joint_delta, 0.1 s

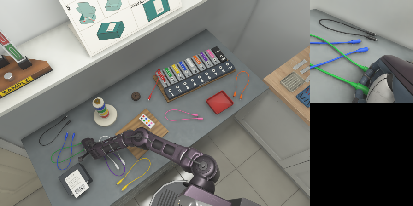R joints 69 13 -100 48 39 -46 108, 679 -78 -1, 20 28 -94, 80 -59 0, 3, tips 14 27 90, 15 48 91, 6 37 56, -8 34 51, -18 33 46. Torso joints 790. Base. Camera 175 27 1261, 19 -38 -91, -91 -41 -2

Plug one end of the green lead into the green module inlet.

R508509503522500486502497t500502499i501496499m500500500r500501499l500501500 B500500500
